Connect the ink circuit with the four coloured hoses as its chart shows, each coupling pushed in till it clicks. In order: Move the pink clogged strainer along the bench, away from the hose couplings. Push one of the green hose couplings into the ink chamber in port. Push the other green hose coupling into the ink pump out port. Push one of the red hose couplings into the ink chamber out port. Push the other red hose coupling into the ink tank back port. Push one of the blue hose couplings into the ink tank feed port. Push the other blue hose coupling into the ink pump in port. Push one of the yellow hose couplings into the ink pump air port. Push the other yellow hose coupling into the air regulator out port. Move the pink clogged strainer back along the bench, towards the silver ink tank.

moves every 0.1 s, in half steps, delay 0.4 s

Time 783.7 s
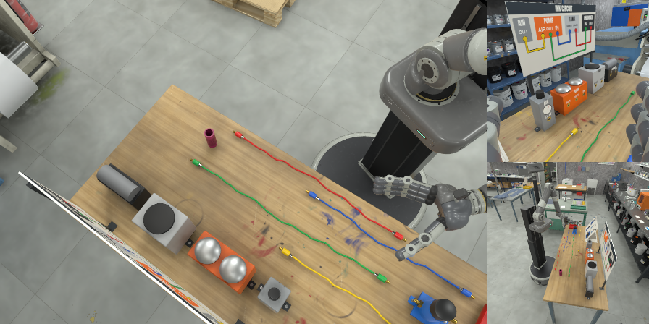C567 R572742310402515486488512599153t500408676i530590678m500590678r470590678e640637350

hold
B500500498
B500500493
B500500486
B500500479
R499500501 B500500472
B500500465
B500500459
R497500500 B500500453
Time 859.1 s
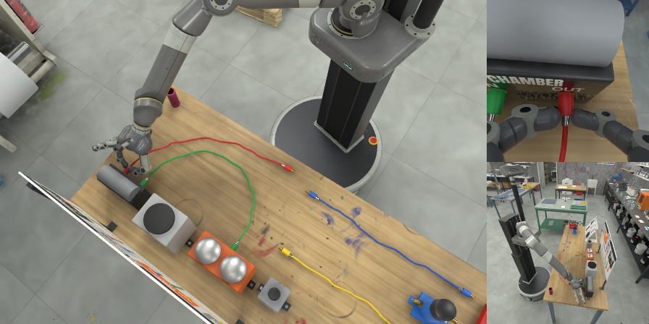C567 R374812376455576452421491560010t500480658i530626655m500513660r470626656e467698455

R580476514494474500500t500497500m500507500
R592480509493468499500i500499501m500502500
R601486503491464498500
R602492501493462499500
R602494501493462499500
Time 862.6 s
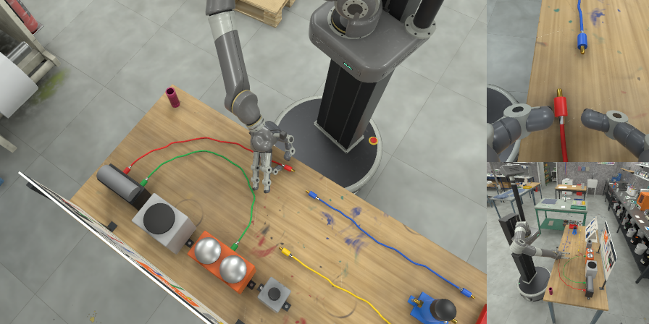C567 R511816377549574453440489421029t500473658i530625656m500525660r470625656e469700485

R500508500
hold
hold
Rt500504501m500496500
Rt500505501m500495500
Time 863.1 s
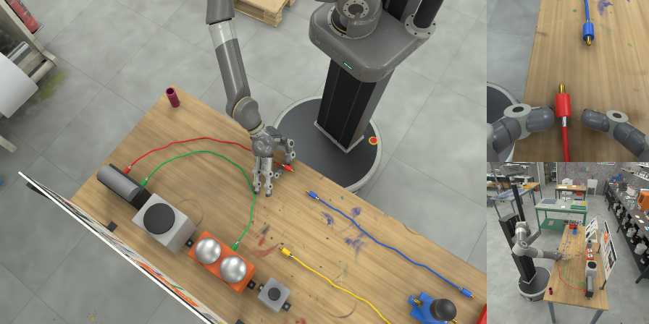C567 R511822376549574454441489420029t500473657i530625656m500525660r470625656e468705482

Rm500495500
Rt500503501m500495500
Rt500502501m500495500
Rt500502501m500495500
Rt500503501m500495500
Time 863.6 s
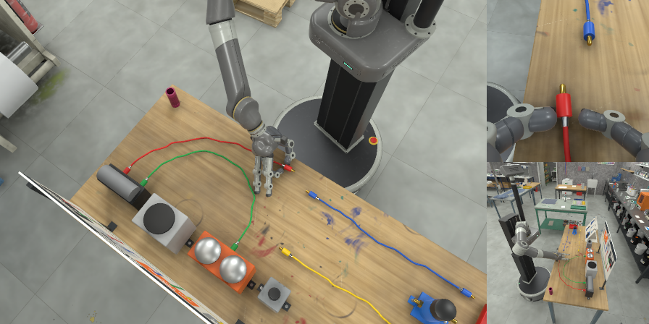C567 R512822377549574454441489420021t500477657i530625656m500521660r470625656e468705481

Rt500503501m500495500
Rt500502499i500499502m500495497r500498502
Rt500509495i500495504m500484490r500494505
Rt500516490i500493506m500474481r500493506
Rt500518489i500490508m500473480r500493506
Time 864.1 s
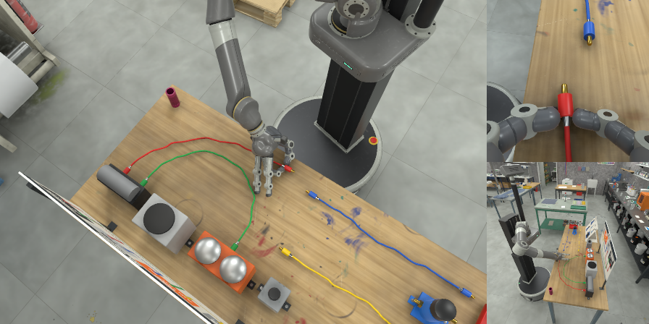C567 R512822377549574454441489420012t500479657i530625656m500515660r470625656e468705481

Rt500519489i500493505m500471480r500492506
Ri500496503r500492506
Ri500499501r500492506
Rt500520488i500501499r500492506
hold
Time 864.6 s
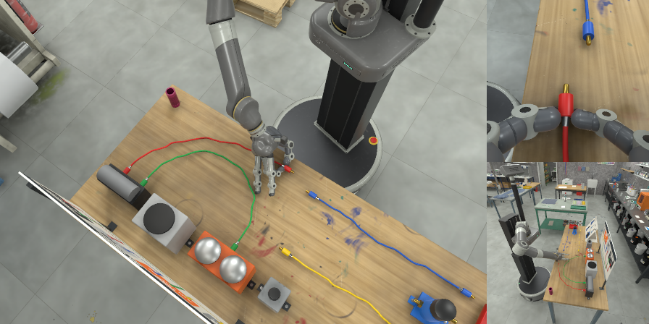C567 R511822376549574453441488420011t500480657i530612667m500514659r470622659e468705481

Ri500507495r500506495
Ri500513490r500511490
Ri500512491m500470479r500512489
Rt500519488i500510492r500506494
Ri500507493r500498501
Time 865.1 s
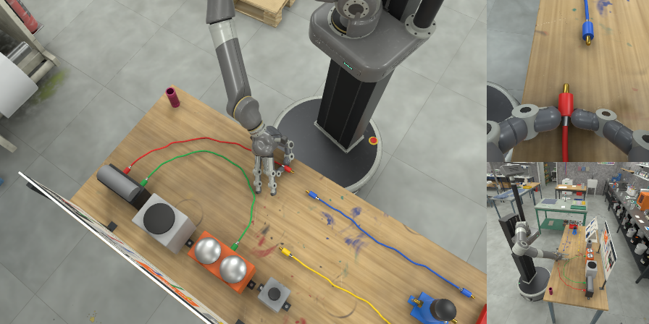C567 R511822376548574453441488420010t500480658i530608670m500514660r470620661e468705482

Rr500497503
Ri500504496
hold
hold
hold
